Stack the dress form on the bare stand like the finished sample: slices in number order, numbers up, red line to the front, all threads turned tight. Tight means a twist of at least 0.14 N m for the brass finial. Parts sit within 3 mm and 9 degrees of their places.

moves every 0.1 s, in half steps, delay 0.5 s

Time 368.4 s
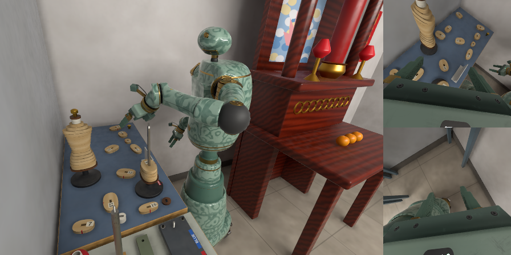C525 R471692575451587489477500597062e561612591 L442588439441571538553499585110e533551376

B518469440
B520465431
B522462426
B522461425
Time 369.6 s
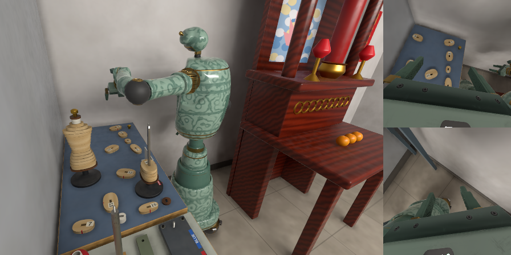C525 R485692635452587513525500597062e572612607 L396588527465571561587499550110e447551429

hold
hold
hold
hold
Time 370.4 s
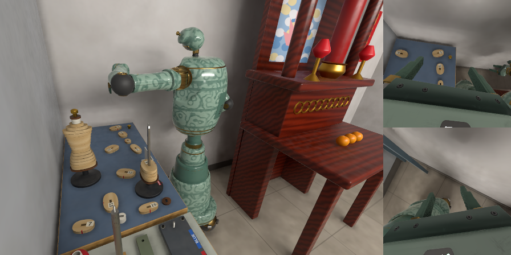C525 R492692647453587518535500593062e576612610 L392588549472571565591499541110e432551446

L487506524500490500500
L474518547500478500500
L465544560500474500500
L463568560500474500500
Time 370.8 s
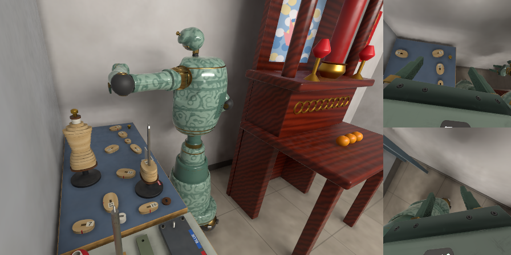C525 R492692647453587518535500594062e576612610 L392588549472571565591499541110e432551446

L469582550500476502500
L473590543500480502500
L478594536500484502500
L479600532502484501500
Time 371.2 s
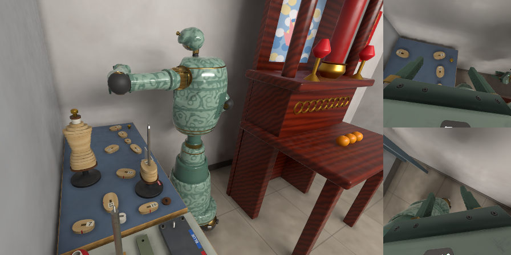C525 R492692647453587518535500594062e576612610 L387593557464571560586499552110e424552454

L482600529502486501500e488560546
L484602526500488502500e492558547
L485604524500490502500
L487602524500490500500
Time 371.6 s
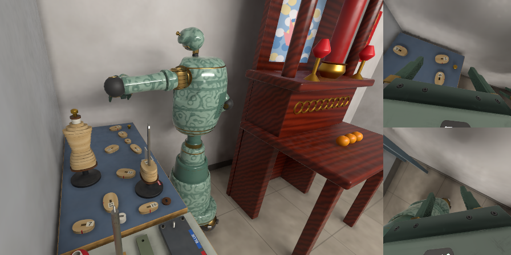C525 R492692647453587518535500594062e576612610 L380612567455571554577500564110e416562467

L488602521500490500500
L488598521500492502500
L491582516500494502500e511550539
L494560512500494502500e509534529
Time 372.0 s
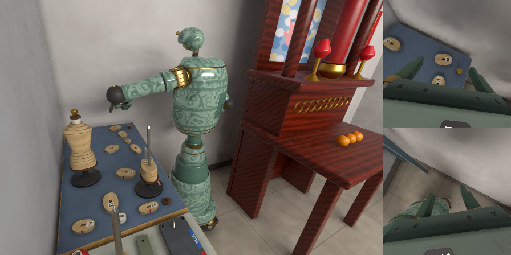C525 R492692647453587518535500593062e576611610 L376634573450570551571500570110e414575477

L497532505
L500510502
hold
L500502498
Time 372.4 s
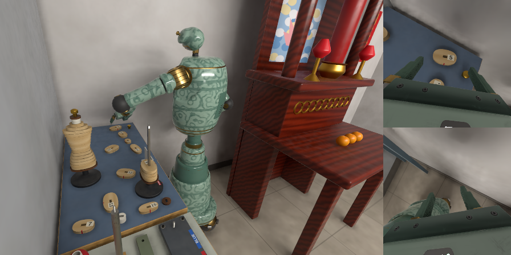C525 R492692647453587518535500594062e576612610 L374654577447570548567500574110e417588486

hold
hold
hold
L480518513500502500500
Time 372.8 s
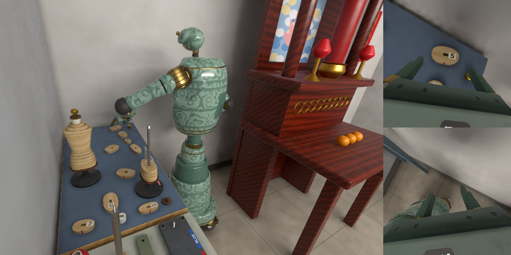C525 R492692647453587518535500594062e576612610 L373658578446569547566500575110e417590489

L461536526502504500500
L455546535
L455548535500502500500
L467536526500502500500
L479522517
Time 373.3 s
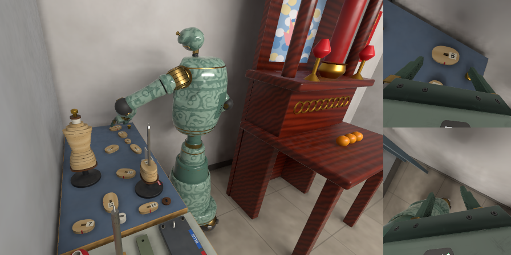C525 R492692647453587518535500594062e576612610 L373659578446570547566500575110e417591490

L490510509
hold
hold
L500500500500500500478
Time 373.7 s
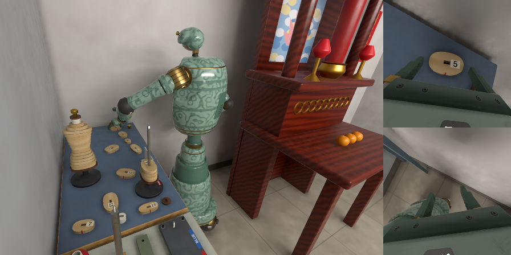C525 R492692647453587518535500594062e576612610 L363669585447569549568500574110e418594503

hold
hold
hold
L500498500
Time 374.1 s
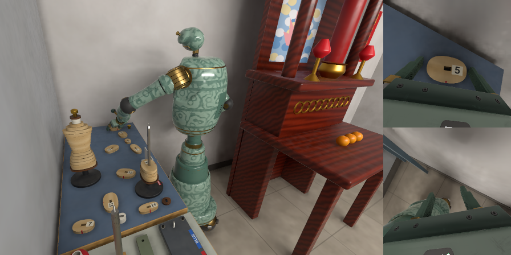C525 R492692647453587518535500594062e576612610 L361671587447569549568500574110e418594506

L500498500500500500496
L500492500
L500468500
L500442498500498500500e480464476
L499420488500494500500
L499408478500492500500
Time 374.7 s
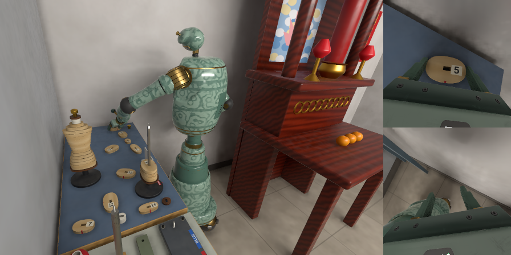C525 R492692647453587518535500594062e576612610 L361671587447569549568500574091e418594506

L496404466500490500500
L495404460500488498500e486446448
L496406456498488499500e488446449
L497410453498488500500e493450452
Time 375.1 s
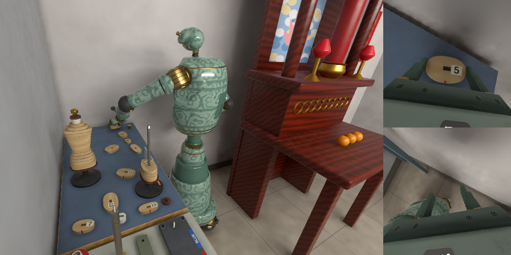C525 R492692647453587518535500594062e576612610 L361662587446569548567500574091e414588501

L497408451500486500500e497450451
L495406452500486500500e500450455
L495408452500486500500e503452458
L495408454500488500500
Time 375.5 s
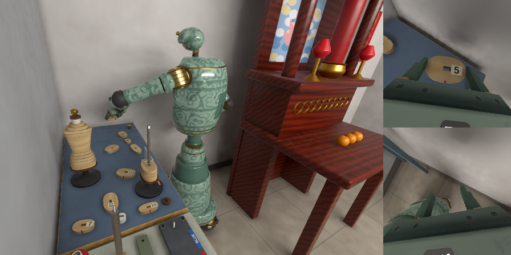C525 R492692647453587518535500594062e576612610 L360642579443569544561499580091e411578489

L495406454498488500500
L495408454498486499500
L496406456500486498500
L496406456500488500500
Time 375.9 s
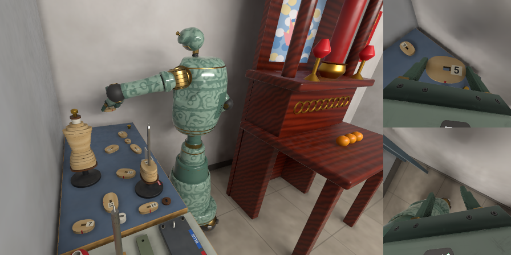C525 R492692647453587518535500594062e576612610 L360622569439569538552500585091e411567479

L498406455500488500500e511450477
L496408458500486500500
L498424466498488500500
L498444476498492500500
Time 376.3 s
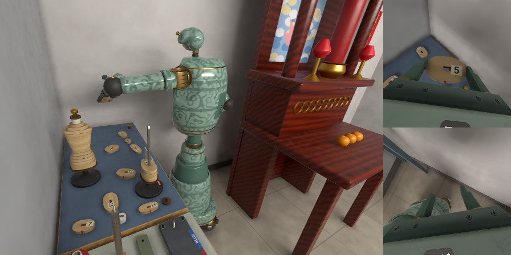C525 R492692647453587518535500594062e576612610 L359602559436570532544500590091e413557471

L497470488
hold
L500498498
hold
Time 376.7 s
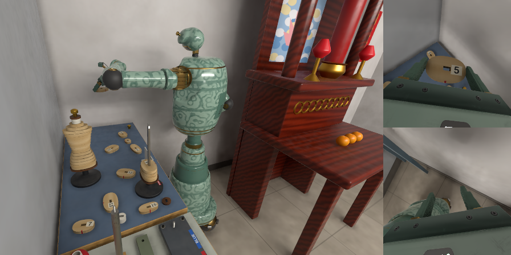C525 R492692647453587518535500594062e576612610 L359582550433569526536499593091e416548466

hold
B498500505
B496500515
B493500525
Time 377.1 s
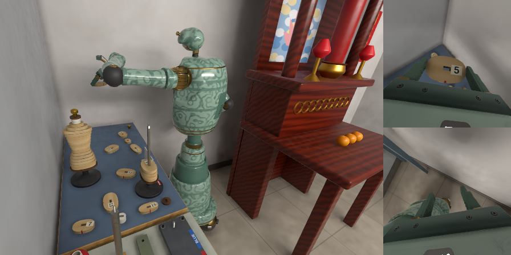C525 R492692647453587518535500594062e576612610 L358577548432569524534500594091e416547466

B490500535
L502498500 B487500545
B484500554
B482500561
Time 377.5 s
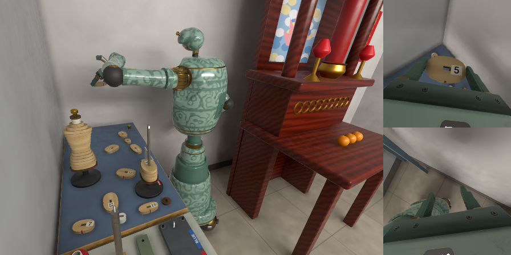C525 R491693646453587517534500594062e576612610 L359577546432569523533500595091e419547463

B480499567
B478499573
B478499577
B477499580
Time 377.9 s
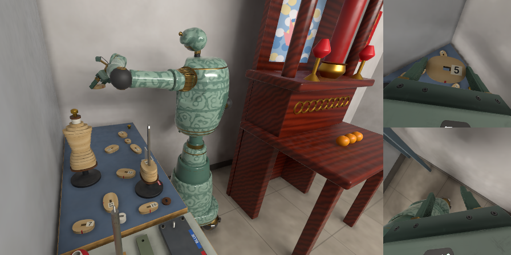C525 R486692641452587512523500597062e573612616 L366577526430569515521500598091e437547450

B477500579
B477500580
B477499577
B478499574
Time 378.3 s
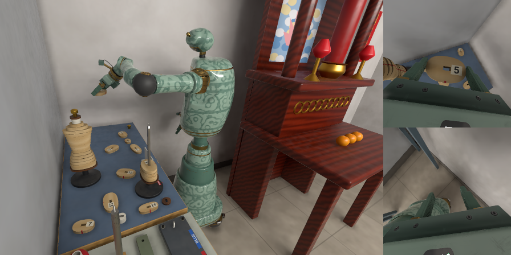C525 R478692631450587501502500600062e568612625 L384577493428569500501500600091e471547433

B480499570
B482500563
B484500555
B486500547
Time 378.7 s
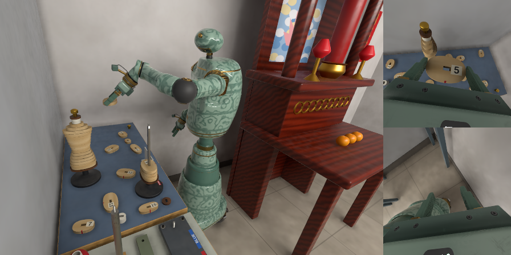C525 R471692617451587490479500598062e561612632 L413577460430569483477500597091e511547423

B489500538
B492500529
B495500518
hold
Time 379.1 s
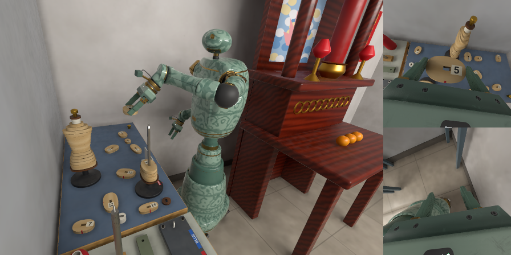C525 R468692604454587480459500591062e553612637 L443577439435569469458500591091e545547422

hold
hold
L501516496500504502500
L503530493503506503500
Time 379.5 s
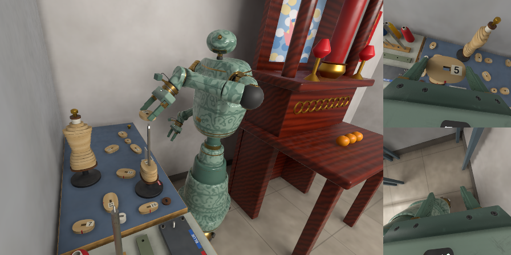C525 R468692597457587475450500587062e549612639 L460577431438569463448500586091e561547424

L503536493
L500536498
L500536502
L502544501
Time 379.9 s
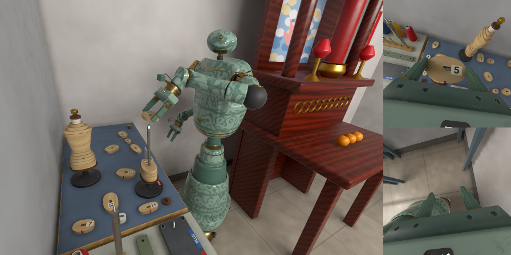C525 R468692597457587475449500586062e549612639 L461577430438569463448500585091e562548424

L504556501
L505578497
L505596497
L504608499e497538503
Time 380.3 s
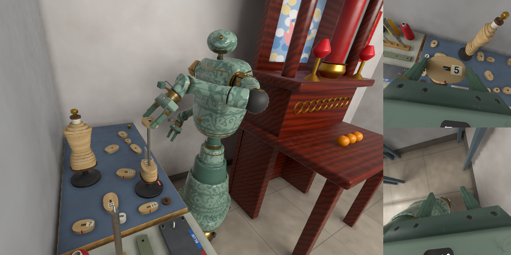C525 R468692597457587475449500586062e549612639 L461585429436569465450498587091e563552424

L504612499
L506612499
L508606498
L508594498
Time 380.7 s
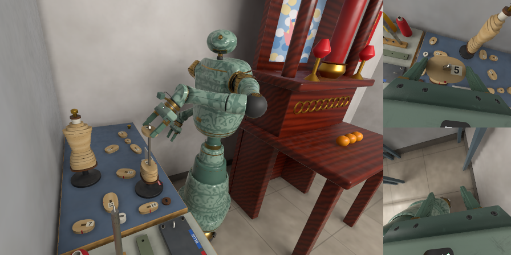C525 R468692597457587475449500586062e549612639 L460599430436569465451498587091e563559424

L510572498
L510548498500498498516
L510524498
L508508498
